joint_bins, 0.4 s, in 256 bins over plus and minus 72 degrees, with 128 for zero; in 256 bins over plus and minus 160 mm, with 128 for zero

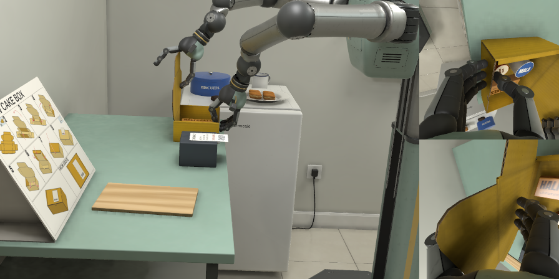R joints 98 21 -98 82 -60 -23 -34, 746 -56 204, 62 10 -77, -78 1 -63, 99, tips 0 -59 145, 23 58 147, 0 58 147, -23 57 147. L joints 94 31 -111 107 -50 -18 -22, 568 54 62, 35 -26 -90, 93 -1 37, 9, tips 0 14 145, 23 -11 147, 0 -13 146, -23 -11 147. Torso joints 802. Base. Camera 588 1847 559, 1 -95 -30, -100 -2 4

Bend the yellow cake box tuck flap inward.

126 134 122 145 143 103 128 201 128 128 128 128 127 128 128 128 128 128 128 128 128 128 128 128 128 128 128 0 128 127 128 128 125 128 128 132 128 128 131 128 128 128 128 128
